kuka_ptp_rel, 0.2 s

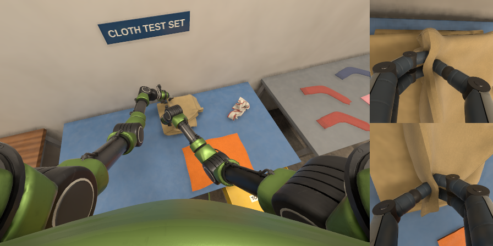R joints -35 17 75 15 -67 104, 561 75 903, 37 -23 -90, 14 -95 29, 0, tips 0 -7 142, 12 9 145, -12 11 146. L joints 2 34 40 64 -63 65, 737 123 903, 37 -23 -90, 13 -95 30, 0, tips 0 8 142, 12 -9 145, -12 -10 145. Torso joints 758. Base. Head 0 62. Camera 100 1 1744, 47 0 -88, 0 -100 0

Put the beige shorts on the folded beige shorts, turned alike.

R: PTP_REL {A1 -1.70, A2 1.49, A3 -3.61, A4 -2.17, A5 1.91, A6 2.42}
L: PTP_REL {A1 1.57, A2 1.57, A3 -5.22, A4 2.97, A5 -0.52, A6 -4.87}
